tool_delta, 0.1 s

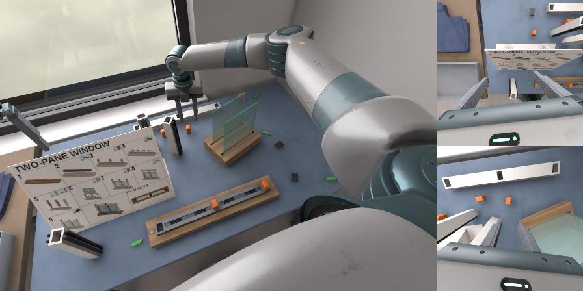R -121 649 610, 0 100 -2, 99 0 12, 45. L -494 435 279, 0 100 0, 86 0 50, 128. Base. Head -30 54. Camera 809, 0 81 59, 100 0 0

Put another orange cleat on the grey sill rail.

R545488551500502504500 L500500500 B500500500
